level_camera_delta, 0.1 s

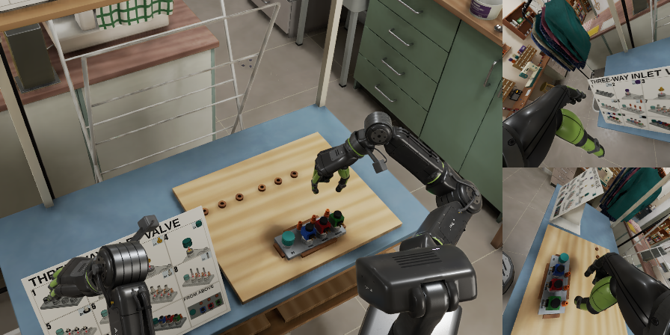R 240 1100 954, 1 100 0, -99 1 -12, 29, tips 15 17 125, 15 77 126, 7 44 74, -10 40 66, -21 39 60. L -259 916 521, 0 100 0, 91 0 -42, 96, tips 15 12 123, 21 -106 124, 4 -106 125, -13 -107 122, -28 -104 102. Base. Camera 1287, 3 73 68, 100 -3 0

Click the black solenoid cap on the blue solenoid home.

done
